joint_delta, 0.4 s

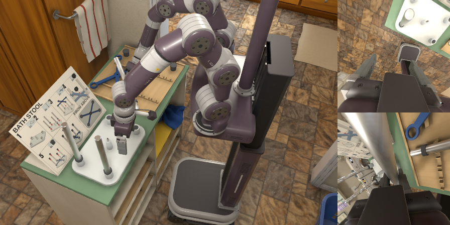R joints 10 31 64 67 87 40 -61, 486 -121 947, 33 59 -74, -37 -64 -68, 26. L joints 25 -1 24 114 -3 40 -22, 343 326 1163, 4 5 -100, 1 -100 -5, 94. Torso joints 846. Base. Camera 100 887 2051, 10 -62 -78, -98 -18 1

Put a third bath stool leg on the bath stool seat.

R422425599405557519182474 L500500500500501500499500 B500500500
